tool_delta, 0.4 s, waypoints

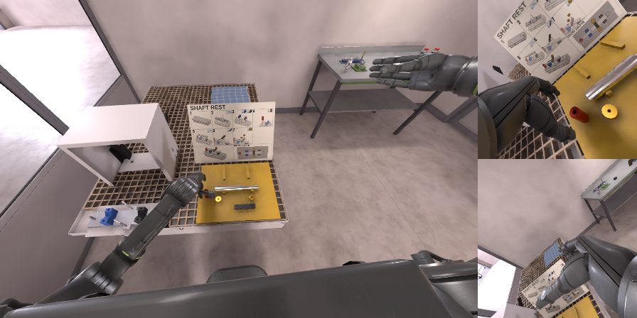R 302 145 362, -89 21 40, 44 24 87, 81, tips 13 -10 103, 18 89 104, 3 90 105, -11 90 102, -24 88 86. L -155 598 316, 0 100 4, 4 4 -100, 65, tips 12 0 105, 20 -78 105, 5 -78 105, -8 -34 56, -18 -33 50. Base. Camera 1599, 0 79 62, 100 0 0

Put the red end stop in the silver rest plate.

R500499501500500500500 L510498509497500500501t500500500i500500500m500500500r500500500l500500500 B500500500
